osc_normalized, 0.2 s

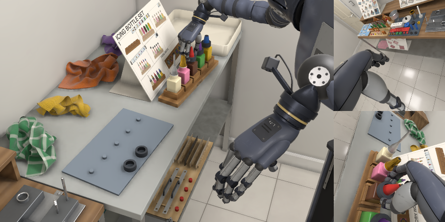R 123 -681 128, 0 0 -100, 94 35 0, 35, tips 14 21 124, 24 71 125, 6 71 125, -9 40 61, -21 40 55. L 498 201 437, 0 0 -100, -100 0 0, 96, tips 15 12 123, 21 -106 124, 4 -106 125, -13 -107 122, -28 -104 102. Camera 856 610 997, -34 -71 -62, -90 44 0

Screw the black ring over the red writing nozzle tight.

[-0.001, -0.002, -0.001, 0.004, 0.006, -0.639, 0.57, 0.000, 0.000, 0.000, 0.000, 0.000, 0.000, 0.000, 0.000, 0.000, 0.000, 0.003, -0.009, -0.001, 0.001, -0.008, 0.000, 0.001, 0.000, 0.000, 0.000, 0.000, -1.00, 0.000, 0.000, 0.000, 0.000, 0.000, 0.000, 0.000, 0.000, 0.000, 0.000, 0.000, 0.000, 0.000, 0.000, 0.000]
